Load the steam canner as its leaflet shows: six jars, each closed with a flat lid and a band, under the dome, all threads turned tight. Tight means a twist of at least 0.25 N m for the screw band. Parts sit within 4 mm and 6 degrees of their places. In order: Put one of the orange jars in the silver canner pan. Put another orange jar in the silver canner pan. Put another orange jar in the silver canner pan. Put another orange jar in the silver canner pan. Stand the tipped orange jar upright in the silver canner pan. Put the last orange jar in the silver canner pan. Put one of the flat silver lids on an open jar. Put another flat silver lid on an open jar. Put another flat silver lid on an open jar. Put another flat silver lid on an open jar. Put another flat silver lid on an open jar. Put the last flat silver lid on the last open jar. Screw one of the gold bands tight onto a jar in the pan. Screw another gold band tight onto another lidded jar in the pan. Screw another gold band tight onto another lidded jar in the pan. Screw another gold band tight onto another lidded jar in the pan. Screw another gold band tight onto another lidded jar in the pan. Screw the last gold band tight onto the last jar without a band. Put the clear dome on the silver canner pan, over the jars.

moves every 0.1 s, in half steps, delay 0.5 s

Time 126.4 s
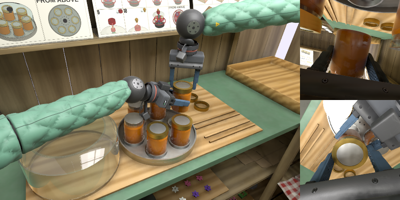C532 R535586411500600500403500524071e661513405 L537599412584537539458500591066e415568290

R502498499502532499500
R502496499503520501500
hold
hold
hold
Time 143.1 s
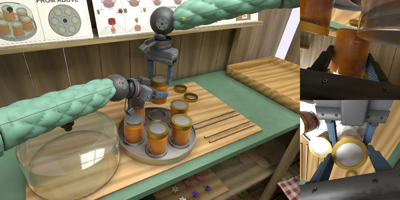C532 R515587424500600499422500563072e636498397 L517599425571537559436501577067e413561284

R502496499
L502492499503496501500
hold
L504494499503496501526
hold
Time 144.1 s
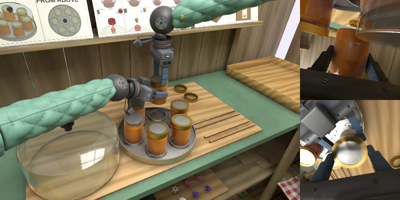C532 R515587424500600500469500595071e632491392 L516599425571538560435501576066e413560285

R504514499501500502500 L445490448e474532439
R503546497499500504500 L438488442e473534431
R504570499 L446490452e479530442
R504578501499500503500 L464494466e486526462
R503562501 L485496482e495518487
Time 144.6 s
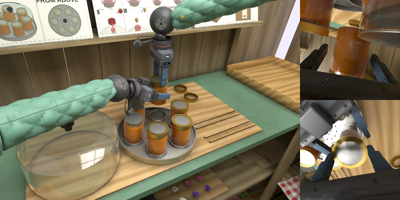C532 R515587424500600499470501595071e632491392 L516599425570537561434500575092e413559283

R504542501 Le501512502
R504520499 L503496497
R503504497500500500512
R503500497
hold
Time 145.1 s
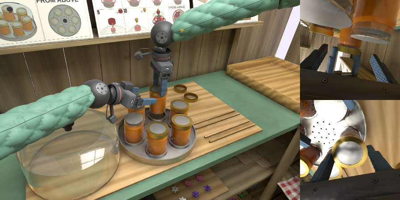C532 R515598424498600499469500595071e631496396 L503597413570537561434500575092e407563267

hold
hold
R505488502 L499496496
R508472505500496500500 L491496493
R524470519500478500500 L481494488
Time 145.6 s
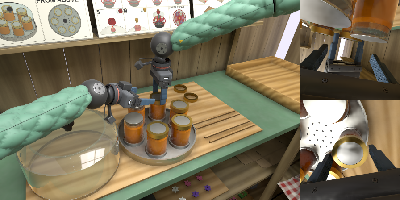C532 R515607424498600499470500595083e630499397 L501597412570537561434500575092e406563265

R545482541500452500500e546550543 L470494483
R562502558500426500500e565582561 L462490478
R570516568500406500500 L452488473
R567526567500396500500 L447488471
R561526561502392499500 L447486471
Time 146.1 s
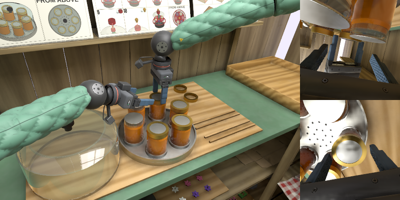C532 R515605424498600499469500595083e631499397 L500597411570537561434500575092e406564264

R559530557502392499500 L454486474
R559534555502392499500e535566526 L466488478
R557536556501394502500e530564523 L475490484
R557536556501394502500e529564521 L483494489
R554538555501396502500e527564520 L491496493
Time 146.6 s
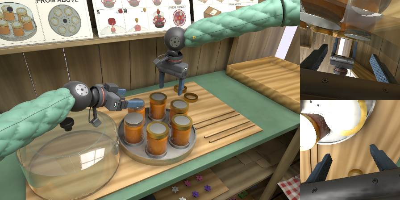C532 R528605437499600498422500563083e648514407 L491596406570538561434500575092e404567254

R553540553502396499500e521560518
R553540551502396499500e520556514
R550536548501402502500e517552513 L502496499
R544534544501410502500
R534524534501434502500
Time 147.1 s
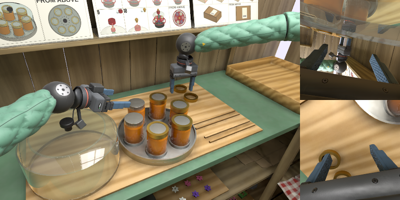C532 R544615453500600499406500465083e660529413 L480593401570537561434500575092e402569247

R520512520500460500500
R511504507500482500500
hold
hold
hold
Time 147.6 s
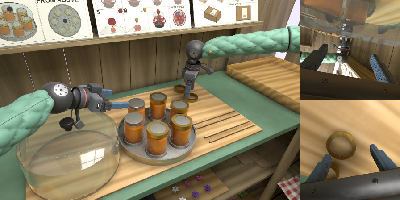C532 R556626466500600500468500405083e669541415 L479593400570537561434500575092e402569246

hold
R502516499
R502534499501500502500
R504532499
R504516499500500500475
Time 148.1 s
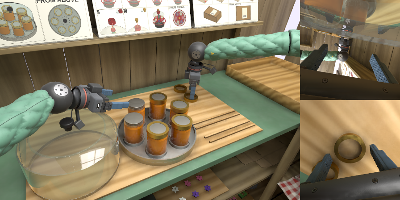C532 R559628469500600500486500401083e671543415 L479593400570537561434500575092e402569246

hold
hold
hold
R502498499
hold
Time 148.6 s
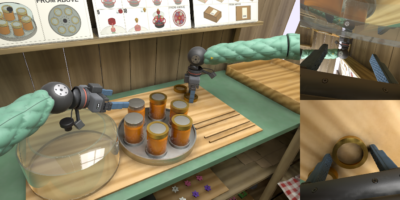C532 R559633469500600500486500401083e671546416 L479594401570537561434500575092e402569246

R502494499
R499478496501498502500
R492460490501492502500e483488500
R476440475500472500500
R456428461500452500500
R441424449500432500500
R437432444500420500500e446484505
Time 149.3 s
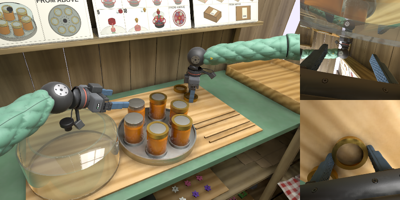C532 R559633469500600500486500401071e671546416 L479594400570537561434500575092e402569246

R434438441500414500500
R433440439500410500500
R430448438500406500500
R430454438500406500500e434500505
R432462437498408501500e431500504
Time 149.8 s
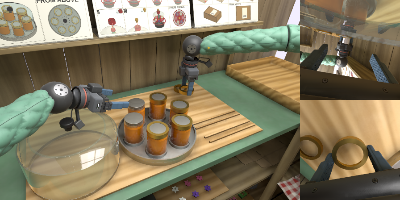C532 R550619462499600500518500402071e667540415 L479593400570537561434500575092e402569246

R432466436498406501500e427502503
R430474436500404500500e427510503
R430480438500404500500e425516504
R430486436500400500500e422520503
R432490436500400500500e422520501
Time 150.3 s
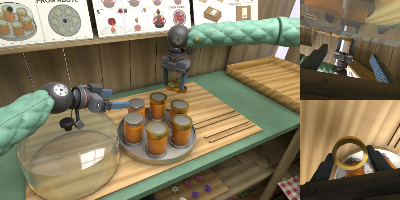C532 R530604445500600500588500452071e655536416 L479594400570537561434500575092e402569246

R434496435500402500500e425522500
R434500435498402501500e421526499
R438506442498408501500e425528498 L504496499
R445506450501418502500e430528496
R460506461501436502500e445524497
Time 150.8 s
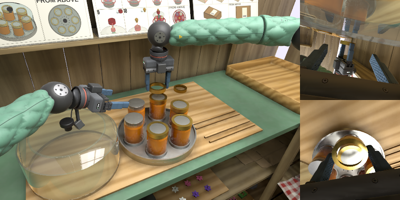C532 R512599429500600500593500536071e639536416 L479594400570537561434500575092e402569246

R475504473500458500500
R489498487500478500500
R498498494
hold
hold
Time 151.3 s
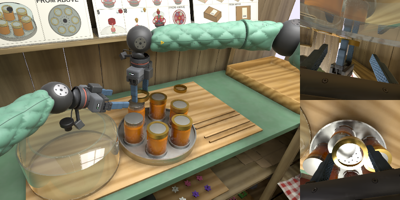C532 R497600416501600500545500589071e623540415 L479593400570537561434500575092e402569246

R504508501
R506520500
R506524500499500503500
R504518501
R502512499
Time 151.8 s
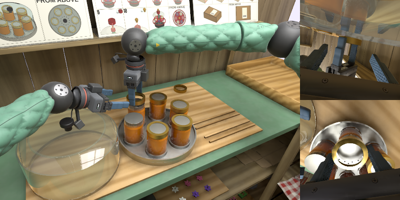C532 R493601412501600500526500596071e619541415 L479593400570537561434500575092e402569246

R501504497500506500500
R501504497500534500500
R502504499500568500500
R502504499500596500500e485492495
R502504499500612500500
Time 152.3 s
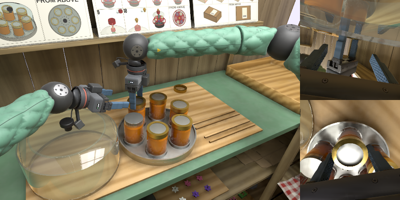C532 R493606413499600499527501596071e620544416 L479593400570537561434500575092e402569246

R502504499500616500500e485484493
R502504499500616500500
R504504499500618500500e486484492
R504504499500620500500
R504504499500618500500e483480489
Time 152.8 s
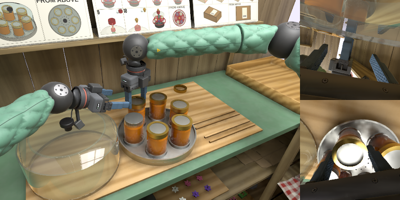C532 R493606412500600500571500570071e620542415 L479593400570537561434500575092e402569246

R504504499500616500500
R504504499500616500500
R502504499500618500500e481478488
R502504499500620500500
R504504501502618499500
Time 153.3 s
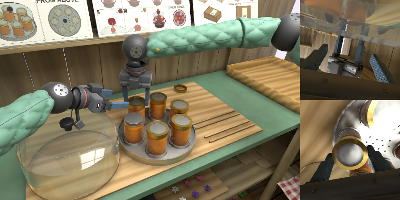C532 R493606412500600500599500485071e619535413 L479594400570537561434500575092e402569246

R504504501502620499500e477476485
R504504501500618500500
R504504499500616500500e474472482
R504504499500616500500
R504504499502618499500
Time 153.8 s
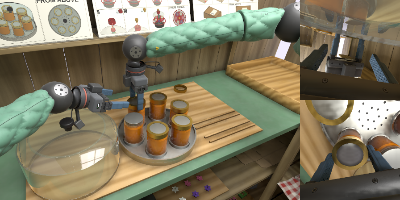C532 R493606412500600500539500408071e618527410 L479593400570537561434500575092e402569246

R504504499499618498500e468470476
R504504499500618500500
R504504499502618499500
R504504501500618500500
R504504499499618498500e460468468
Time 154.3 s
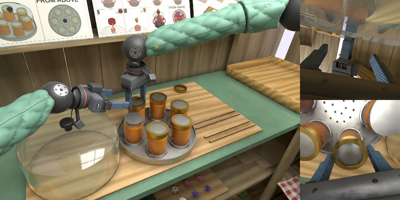C532 R493607413500600500432500427071e616517405 L479593400570537561434500575092e402569246

R504502499499618498500
R504502499500616500500
R504502499499612498500
R504500499499596498500
R504486499501560497500
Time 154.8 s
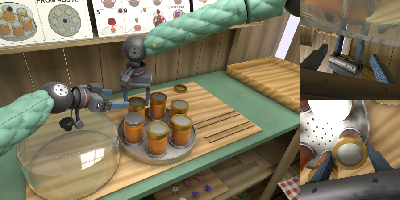C532 R493607413500600500402500522071e612506398 L479593400570537561434500575092e402569246

R506466500500520500500
R504432499500470500500e516510513
R504406499500432500500e535532538
R501402497500406500500e535542545
R503412501499392503500e526542542
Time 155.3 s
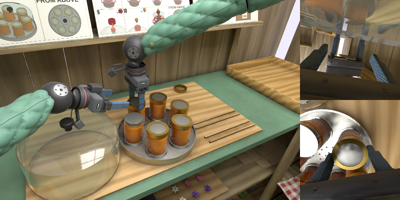C532 R493607412499600499453500588071e605495388 L479593400570537561434500575092e402569246

R502436499499386503500
R502460499500384500500 L503498501
R502482499500382500500 L514500508
R500490500500384500500e495556534 L526504518
R502494499500384500500e494554530 L538508529
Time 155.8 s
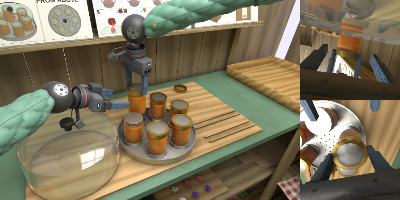C532 R493589412501600500422501563071e612495391 L479593400570537561434500575092e402569246

R503494497500382500500 L547506536
R503496497498382501500e494556530 L548502538e511498564
R503496497498382501500 L545498537e511498560
R501496497498382501500 L536496527500500500500e509502548
R501494497500384500500 L528498519e507506538
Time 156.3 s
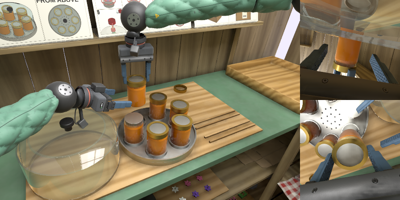C532 R493583413501600500403501474071e618505399 L481594402570537561434500575092e403569249

R501494497500390500500 L520496514e507504531
R504496499500404500500 L514498510500500500464e507506525
R502494499499440503500e489532510 L508494505e504508518
R504494499498476501500
hold
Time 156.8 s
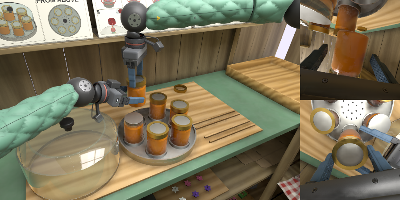C532 R493583413501600500485500401071e619515405 L492595412570537561434500576092e405566261

hold
hold
R502494499500508500500
R504496499502540499500
R504494499502578499500
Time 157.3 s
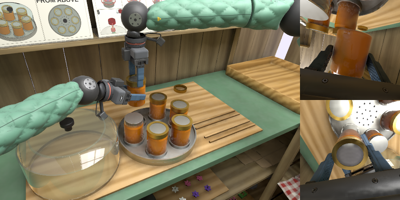C532 R493582413500600500539500408071e620522408 L494595414570537561434500576071e406565264

R504494499502604499500e483478487
R504494499503616501500
R504494499503616501500e480470482
R504496501500618500500
R503494501500620500500e477468477
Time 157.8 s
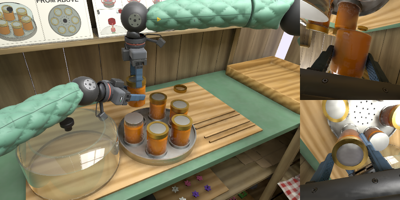C532 R493583413500600500522500403071e620521408 L494596414570537561435500576066e406565264

R503494501502624499500
R504494499502622499500e473464472
R504494499502626499500
R504494499502626499500e471462466
R504494499502622499500
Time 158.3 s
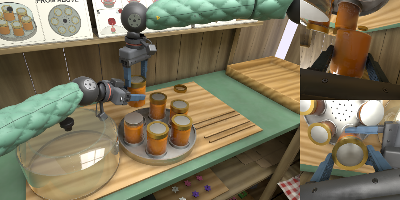C532 R493583413500600499428500431071e619512403 L494596414570537561435501576066e406565264

R504494499502618499500e465464464
R504494499502610499500
R503496501500594500500
R504498501498568501500
R503496501501542502500
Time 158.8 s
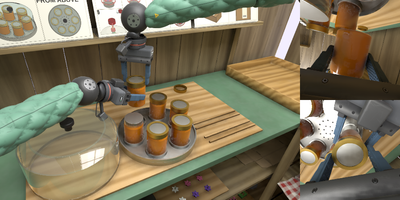C532 R493583413500600500403500522071e617500395 L494595414570537561435501576066e406565264

R504496501501526502500
R502496499500516500500
R502496499500510500500
hold
hold
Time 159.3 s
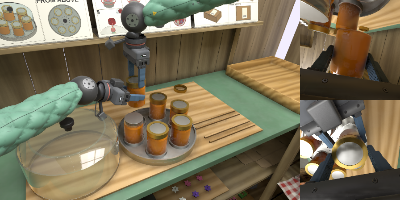C532 R493583412500600500452501588071e613490386 L494596413572537559436501577066e406566265

L502496499501496502526
hold
hold
hold
L504496499
L504496499
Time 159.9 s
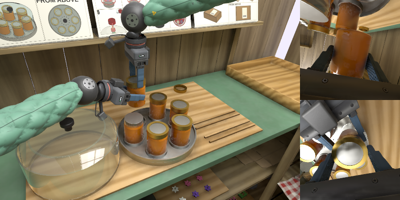C532 R493583412500600500462501592071e612489385 L494596414571537559436501577066e406566265

L495496491
R504494499 L473494472
R504508499 L450490452
R504544499499500503500e479530518 L436488442
R504578499 L442488447
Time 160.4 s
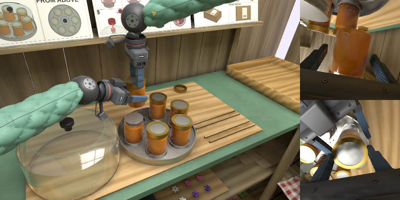C532 R493583413500600500464500593071e612489385 L494595414571538560435500576092e406565265

R507594502499500503500 L458492462500500500500
R506584500 L479496478
R504558501 L495496491
R504532499
R503510497
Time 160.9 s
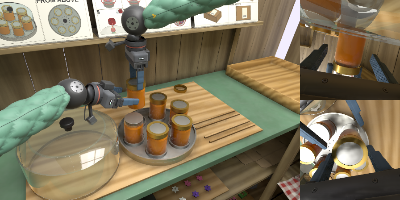C532 R493585413500600500464500593071e611490386 L487594407570538561435500576092e404567254

R503504497500500500512
hold
R502498499
hold
R504494499 L502496493
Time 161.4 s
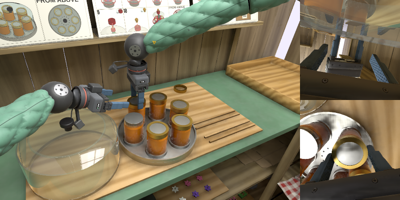C532 R494606413498600499464501593071e608497390 L479594401570538560435500576092e402569246

R506476500 L503490480
R521464505500494500500 L502484459
R550460516500486500500 L502478435e497500450
R579472531500474500500 L503478420e497500435
R597490550500458500500 L502484418e499502428
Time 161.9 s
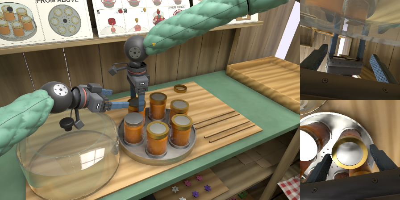C532 R493607413499600499464501593083e608497391 L479593400570538561435500576092e402569246

R598514564500444500500e585558556 L502494429e501510440
R591528575500436500500e586584573 L498498448e501512457
R580534579500432500500e571584566 L500498470e501508478
R573546582501426497500e553586553 L501502485e501508496
R563544585502420499500e539580543
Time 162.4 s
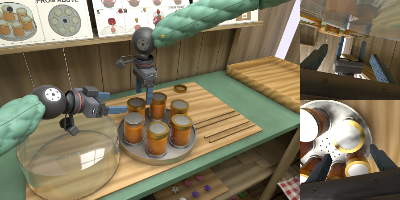C532 R502601416499600499455500589083e618494392 L479590388570537561434500576092e402568234

R557546586502416499500e530580540
R551544586500416500500e521578535
R547542587500412500500e514576531
R540538586501408502500e506572528
R535534585503404501500
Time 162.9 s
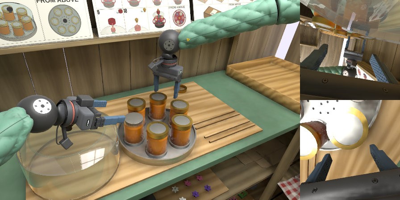C532 R523607433499600498417500556083e641511406 L478590377570538561434500576092e402569222

R533530584503402501500
R530526583501402502500
R531522580500400500500
R528514575503402501500
R523508568503404501500e487570517
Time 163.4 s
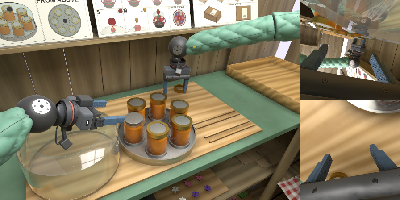C532 R537620457501600498403500476083e650528413 L478590376570538561435500576092e402569222

R523504564501408502500
R522502554500418500500
R517498541500438500500
R509496524500460500500
R506496511503482501500
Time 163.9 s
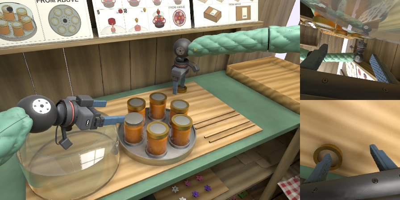C532 R544627478501600500457500410083e652543418 L478590376570538560435500576092e402569222

hold
R504498499
hold
R501502497
R501520497498500501500
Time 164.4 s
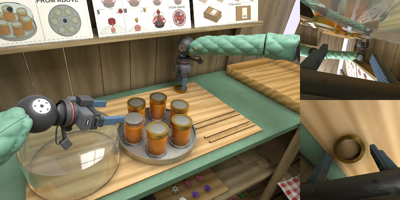C532 R548628491500600500518499402083e652552420 L478590376570538560435500576092e402569222

R501532496
R501528497
R502512499500500500475
hold
hold
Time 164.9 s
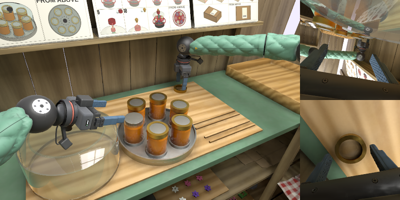C532 R548628491500600501520501402083e652552420 L478590376570538560435500576092e402569222

hold
hold
hold
hold
R503496497
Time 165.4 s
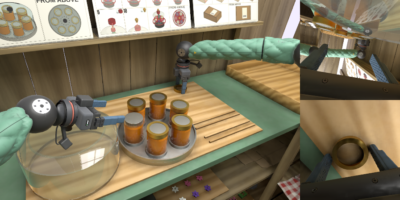C532 R548633491500600500520500402073e652555420 L478590376570538560435500576092e402569222

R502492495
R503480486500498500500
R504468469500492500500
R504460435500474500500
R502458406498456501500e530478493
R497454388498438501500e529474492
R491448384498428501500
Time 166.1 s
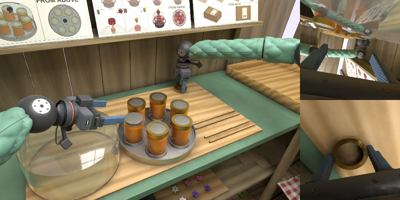C532 R548633490500600500521500402071e652554420 L478590376570538560435500576092e402569222

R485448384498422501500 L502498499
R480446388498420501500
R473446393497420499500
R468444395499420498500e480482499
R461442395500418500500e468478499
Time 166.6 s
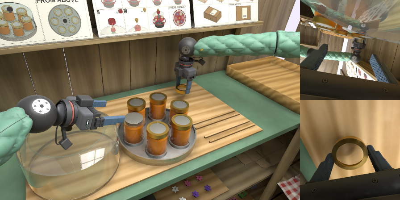C532 R548624473500600500547500412071e661548418 L478590376570538561435500576092e402569222

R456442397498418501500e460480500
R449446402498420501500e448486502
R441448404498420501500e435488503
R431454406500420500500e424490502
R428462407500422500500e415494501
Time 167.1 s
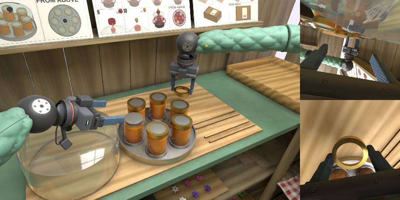C532 R541609442501600500596500470071e665542416 L478590376570538560435500576092e402569222

R420470410500424500500e407502502
R415482412498424501500e396506500
R412498417498424501500e390514498
R412510422500426500500e390522496
R416522427500430500500e394530494
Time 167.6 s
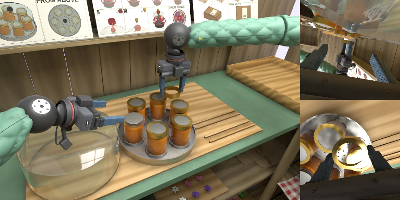C532 R525597418500600500591499541071e653536416 L478590376570538560435500576092e402569222

R428528437500440500500e406534494
R450526457501458502500e432530495
R470516471501472502500e454522496
R489506487e474518499
R498500494e485512499
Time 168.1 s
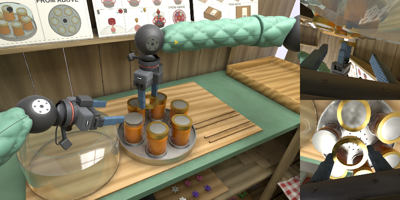C532 R502596396501600500545499589071e630536415 L478590376570538560435500576092e402569222

Re489508500
hold
R503500501
R504512501498500501500
R507520502
